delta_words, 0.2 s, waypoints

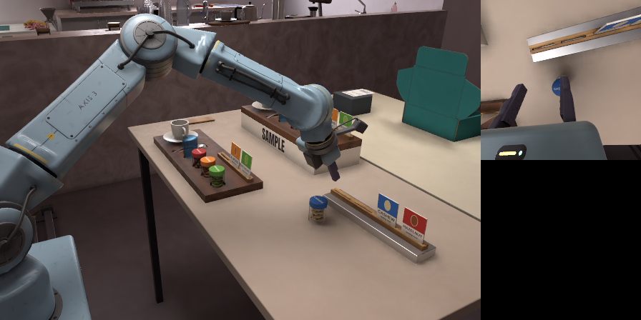R 209 420 832, 39 89 22, 49 1 -87, 57. Base. Camera 542, 0 42 91, 100 0 0

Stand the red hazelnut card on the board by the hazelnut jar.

R right 39 near 40 tipright 1 B500500500
